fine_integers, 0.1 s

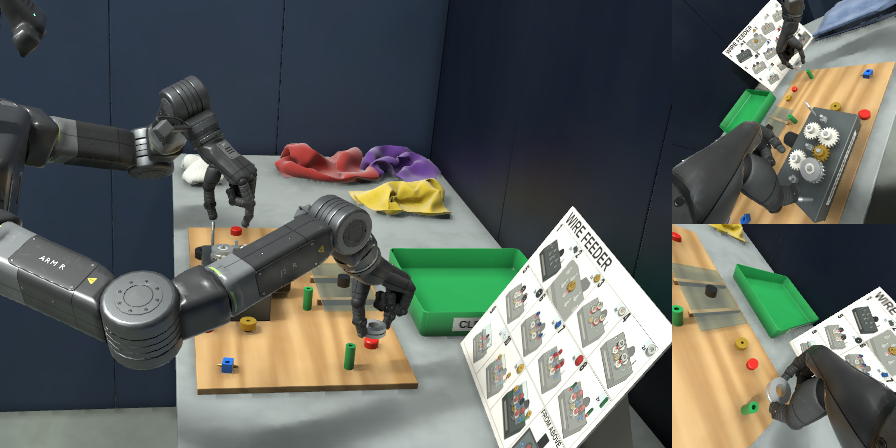R 674 -229 90, 0 0 -100, 88 48 0, 20, tips 15 22 125, 14 69 126, 7 44 63, -10 41 57, -22 41 52. L 468 85 141, 0 0 -100, -84 54 0, 32, tips 15 -14 124, 15 -79 125, 7 -44 74, -10 -40 66, -21 -39 60. Base. Camera 340 -1445 762, 19 91 -38, 98 -18 8
67378,-22880,8969,-15996,-27027,-30,1950,1501,2226,12455,1431,6944,12580,666,4408,6338,-959,4091,5706,-2153,4070,5170,46839,8478,14143,-15015,27587,-42,3204,1472,-1439,12415,1453,-7934,12481,655,-4352,7372,-989,-3988,6597,-2132,-3878,5995,0,0,0

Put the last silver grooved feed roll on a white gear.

64502,-19788,12449,-15727,-27170,-38,467,1639,4089,12016,1714,5034,12079,665,4505,6245,-1012,4144,5666,-2109,4052,5201,49268,12476,15285,-15036,27584,-38,3218,1478,-1402,12415,1445,-7949,12476,656,-4331,7343,-995,-4013,6570,-2107,-3882,6002,-3,6,2
